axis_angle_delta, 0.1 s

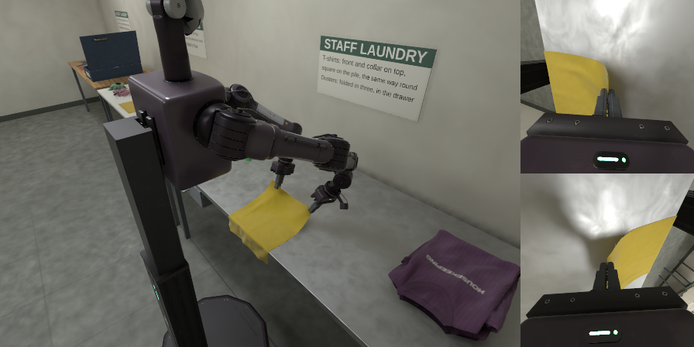R 496 -108 882, -31 42 -85, -94 1 34, 2. L 495 118 883, -34 0 -94, 94 -1 -34, 2. Base. Camera -244 -774 1693, 49 69 -54, 80 -60 -4

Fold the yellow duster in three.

right position: -0.1 0.0 0.1; gripper: 0.3
left position: -0.1 0.1 0.0; gripper: 0.4
base: 0.0 0.0 0.0
